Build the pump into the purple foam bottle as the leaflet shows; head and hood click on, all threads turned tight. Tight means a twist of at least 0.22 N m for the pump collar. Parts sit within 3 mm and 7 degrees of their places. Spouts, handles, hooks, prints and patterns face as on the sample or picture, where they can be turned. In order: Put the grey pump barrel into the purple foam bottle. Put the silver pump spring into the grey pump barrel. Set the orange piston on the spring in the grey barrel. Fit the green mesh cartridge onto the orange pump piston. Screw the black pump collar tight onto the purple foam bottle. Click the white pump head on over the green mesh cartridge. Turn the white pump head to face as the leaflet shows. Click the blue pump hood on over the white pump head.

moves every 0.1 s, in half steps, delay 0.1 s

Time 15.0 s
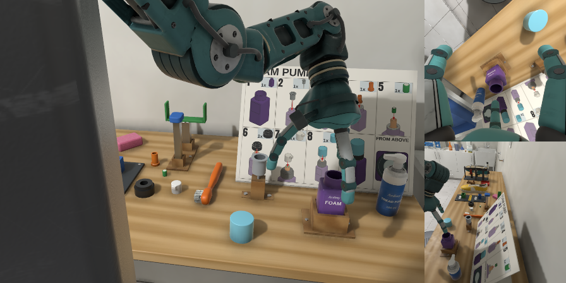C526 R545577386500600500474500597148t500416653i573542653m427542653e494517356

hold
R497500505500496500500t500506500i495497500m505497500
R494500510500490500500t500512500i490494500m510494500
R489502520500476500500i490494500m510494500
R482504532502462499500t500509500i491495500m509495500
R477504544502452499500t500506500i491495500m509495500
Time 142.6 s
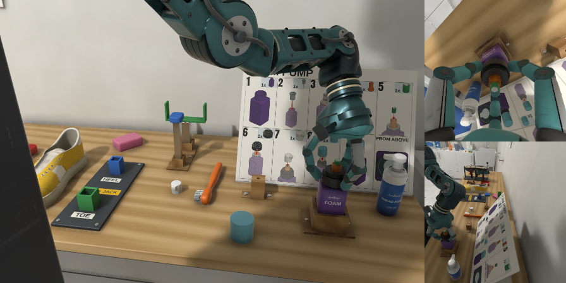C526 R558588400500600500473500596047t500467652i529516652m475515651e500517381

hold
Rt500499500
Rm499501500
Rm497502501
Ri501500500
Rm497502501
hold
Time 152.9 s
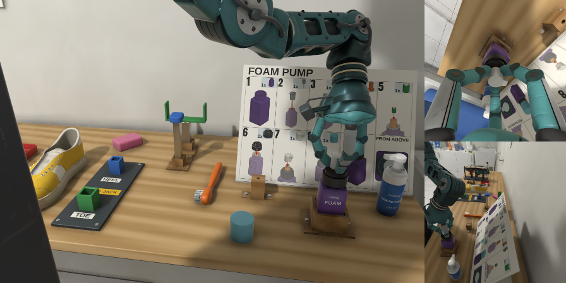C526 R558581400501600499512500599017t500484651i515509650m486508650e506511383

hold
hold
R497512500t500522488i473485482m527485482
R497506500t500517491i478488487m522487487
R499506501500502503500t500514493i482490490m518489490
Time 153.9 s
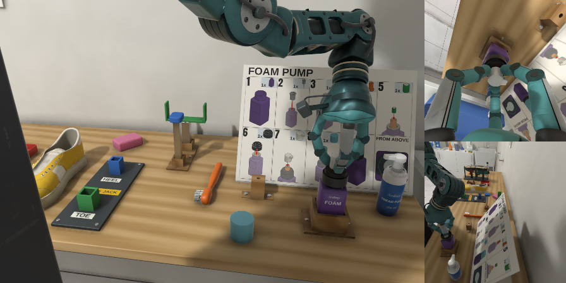C526 R558581400500600499517501598021t500482651i517510651m484509651e507510383

Rt500498500i501501500m499501500
Rt500496500i503502500m497502500
hold
Ri503502500
hold
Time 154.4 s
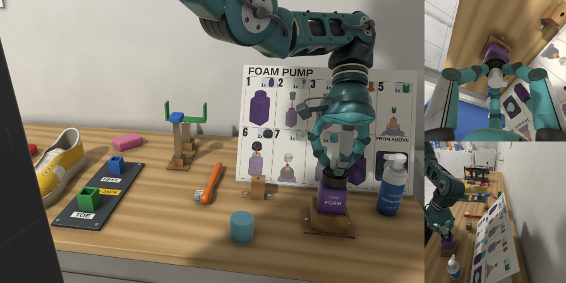C526 R558582400500600500518500598028t500478651i519511651m481511651e507510383

R501500501500498500500i500500499
R500500500500486500500t500501500i499499500
R500500500500468500500
R499500501500442500500t500498500i500500501
R499498501500418500500t500497501i502501501m498501501
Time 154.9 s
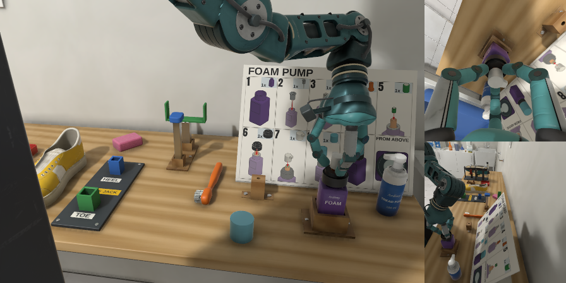C526 R558582400500600500501500600028t500478651i520511651m480511651e505512382

R499498501500404500500t500496501
R499500499500402500500i502501501m498501501
R499500499500404500500i502501501m498501501
R499500499500404500500
R500500500500402500500
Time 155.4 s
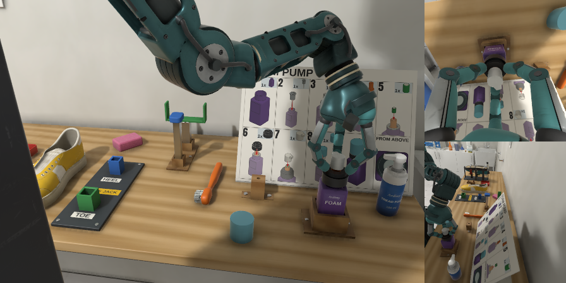C526 R558581400500600500424500565035t500474652i522513652m478513652e492525375

R500500500500402500500
R500498500501404499500
R499498499501408499500t500502500i498499500m502499500
R500500497500430500500t500504500i496498500m504497500
R501500499500454500500t500504500
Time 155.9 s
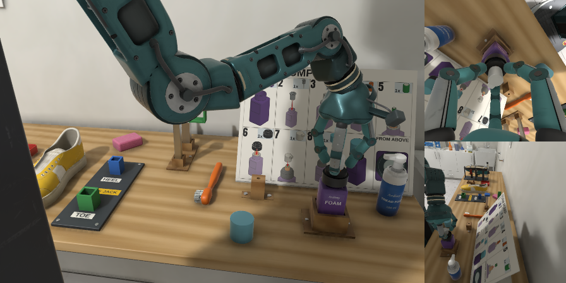C526 R558581400500600500401500485034t500475652i522513652m478513653e484532366

R501500499500478500500t500504500i496498500m504497500
R500500500500496500500i498499500m501499500
R500500500500516500500t500503499i495497498m505497498
R499502501500536500500t500501500i498499500m502499500
R499502501500566500500t500501500i498499499m503498499
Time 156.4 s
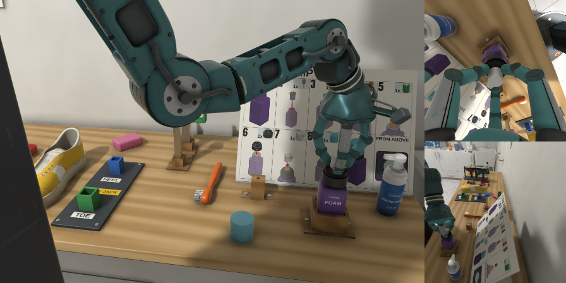C526 R558581400500600500402500479023t500480652i517510652m483510652e483532365

R499502499500594500500t500504498i494497497m506496497
R500500500500608500500t500508497i490494495m510494495
R501500501500612500500
R503500503500612500500
R501500501499612501500
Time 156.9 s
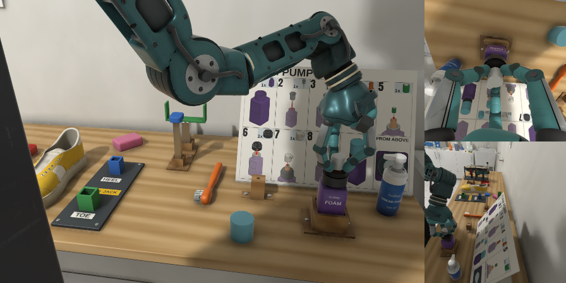C526 R558581400500600500422500563020t500482652i516509651m485509652e488528372

R501500501499610501500
R501500501500604500500
R500500500500582500500
R501500499499552501500
R500500500499526501500
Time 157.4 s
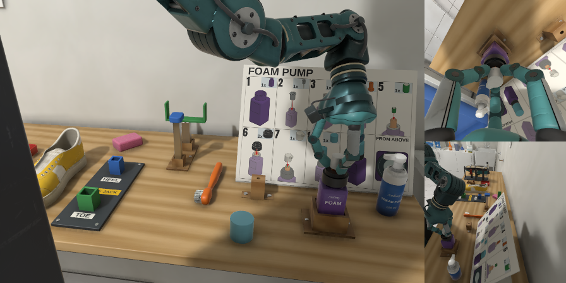C526 R558581400500600500499500600020t500482652i516509651m485509652e502515381

hold
hold
hold
hold
hold
R500500500501494499500t500511495i486492493m514492492
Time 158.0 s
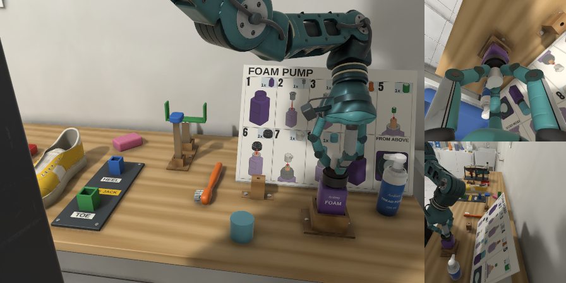C526 R558581400499600499506501600020t500482652i516509651m485509652e505512382

R500500500501490499500t500513494i484491491m517491491
R500500500500488500500i484491491
R500500500500488500500i484491491m517490491
hold
hold
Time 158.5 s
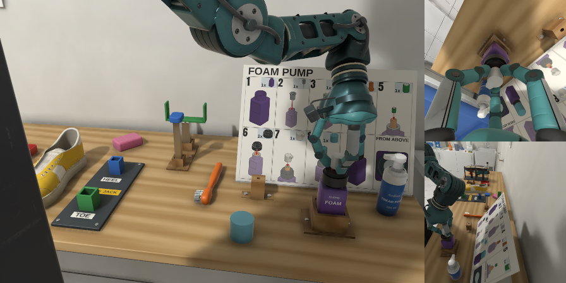C526 R558581400500600500497500600019t500482652i515509651m485509651e503514382

hold
Rt500507497i491495496m509495496
Rt500501500i499500500m501500500
Rt500499500i501500500m499500500
Rt500498500i501501500m499501500
Rt500498499i502501499m499501499
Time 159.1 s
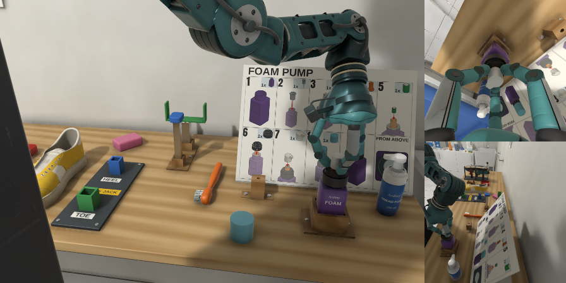C526 R558581400500600500497500600022t500481652i517510652m484509652e503514382

Rt500497500m498501500
Rt500491500i508505500m491505500
Rt500491501i508505501
Rm492504500
Rt500497500
hold
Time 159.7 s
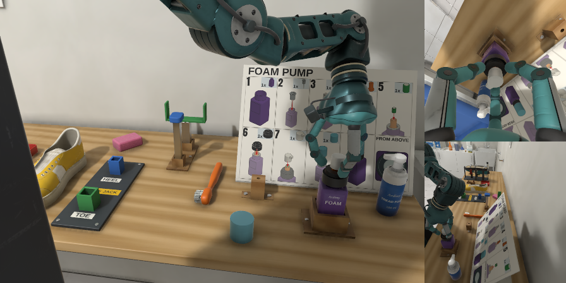C526 R558581400500600500497500600041t500471652i525514652m475514652e503514382

Rt500499500
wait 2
R499496501500494500500
R499490501500486500500
R500482500500478500500
R500476500500470500500
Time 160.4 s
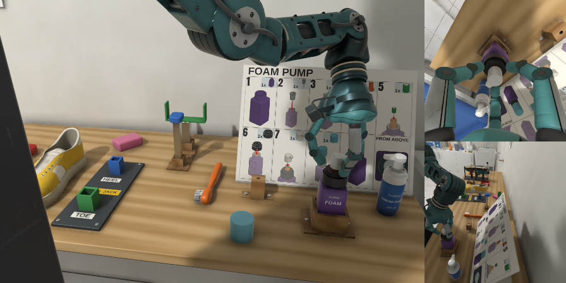C526 R558580400500600500492500600044t500469652i526515652m474515652e502515381

R499474499500466500500
R499474499500468500500t500497500i504502500m497502500
R499476499500474500500t500492500i508504500m493504500
R494478500500482500500
R479478501500480500500
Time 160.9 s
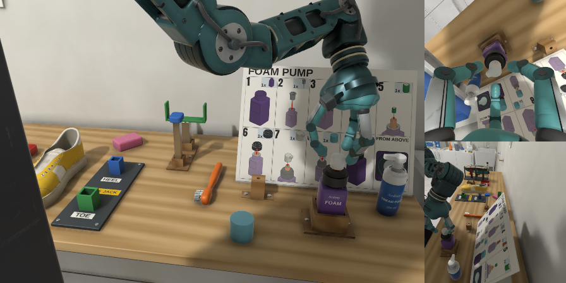C526 R558574400500600500465500594050t500467652i529517652m471517652e498520379

R458480499500472500500
R435494495500460500500
R422512491500450500500
R418532486500446500500
R420546482500446500500
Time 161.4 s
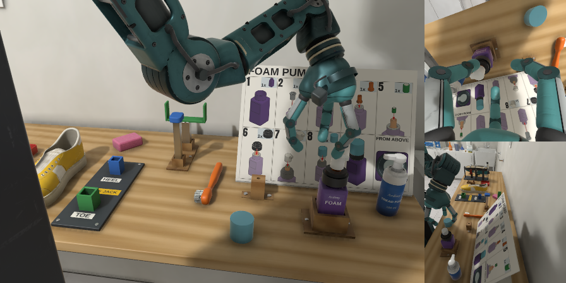C526 R546571399500600500438500579061t500462652i533519652m467519652e484530373

R423558482500446500500
R424562481500448500500
R424562481500448500500
R426560482500448500500
R431558482500452500500
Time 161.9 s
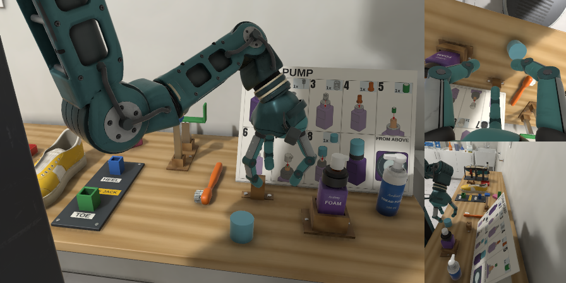C526 R525586394500600500408500540061t500462652i533519652m467519652e461539357

R442556486501458501500
R465544492501474501500
R483532497500488500500
R494516500
hold
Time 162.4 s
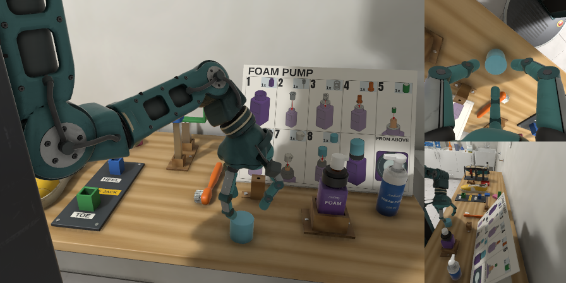C526 R512599391500600499400500509061t500462652i534519652m467519652e449541345

hold
R500500500
R500502500
R501508501
R503518500
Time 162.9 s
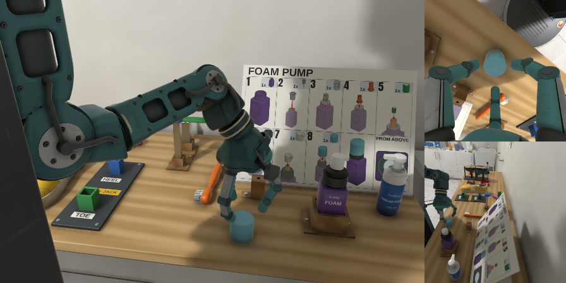C526 R512600391500600499400500509061t500462652i534519652m467519652e449541345

R501530499
R500538500t500502500i498499500m502499500
R500532500t500505500i493496500m507496500
R500522500i492495500m508495500
R500512500t500505500i496498500m504498500
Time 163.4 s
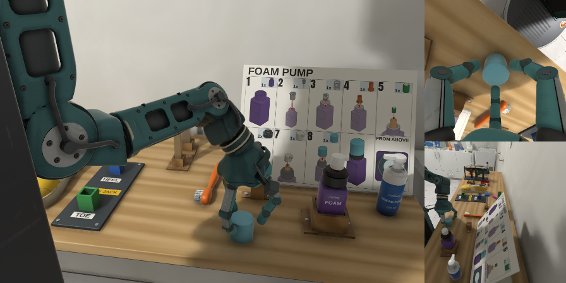C526 R512607391500600499400500509053t500465652i530517652m470517652e449541346

Rt500505500i496498500m504498500
hold
Rt500502499i496498499m504498499
R499500499t500505498i492495497m508495497
Rt500506497i490494496m510494496
Rt500507498
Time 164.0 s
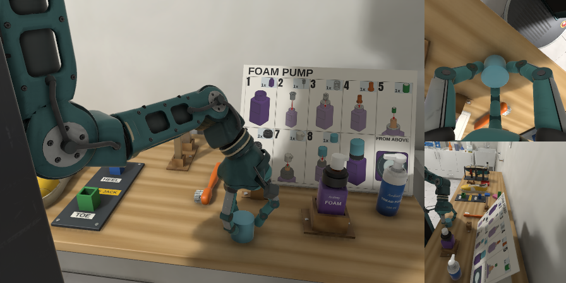C526 R512608391500600499400500509042t500470652i525515652m475514652e449541346

Ri491495497m509495497
R500498500
R500488500
R501476501
R510460502
R523448504500498500500
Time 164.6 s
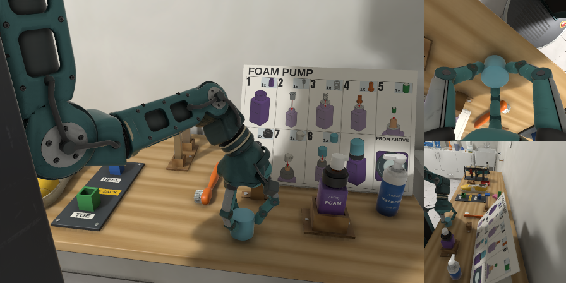C526 R512606391500600499400500509041t500470652i525514652m476514652e449541345

R537442507500494500500
R548438510500492500500
R556430513500490500500
R562424513499490501500
R563418512499490501500
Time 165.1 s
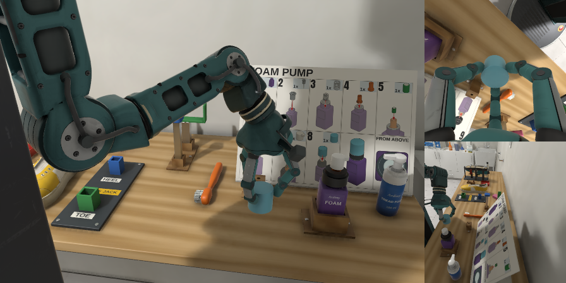C526 R522590393500600500400500504041t500470652i525514652m476514652e455540351

R563418512499488501500
R566420512500488500500
R570426513500488500500
R577438515500488500500
R580454515499490499500
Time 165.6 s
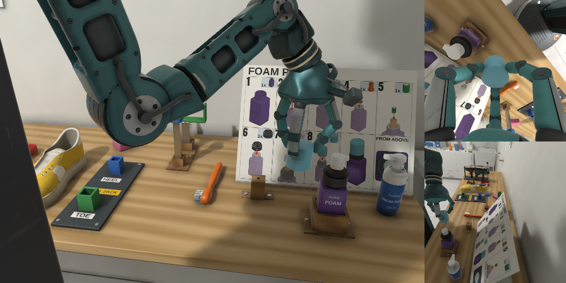C526 R540569396500600499400500493041t500470652i525514652m476514652e472537362

R576476514499492499500
R563498512500494500500
R538512508500496500500
R517518503
R504514502
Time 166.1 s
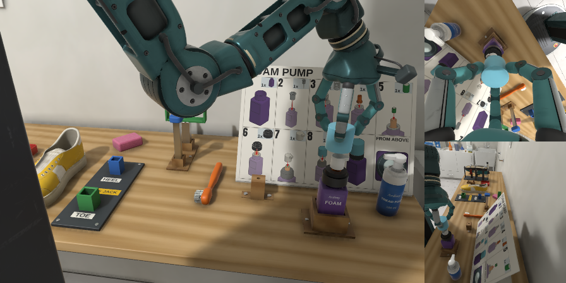C526 R558564399499600498401499486041t500470652i525514652m476514652e487530368

hold
Ri492494497m508494497
Ri492494497m508494497
R500502500i492494497m508494497
R500510500i492494497m508494497
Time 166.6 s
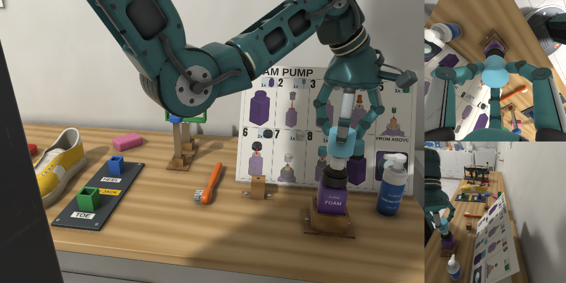C526 R558566400500600498401500486041t500470652i525514652m476514652e487530368

R497518500i492494497m508494497
R497528500i492494497m508494497
R500534500i493494497m508494497
R500530500i492494497m508494497
R500522500500502500500i492494497m508493497
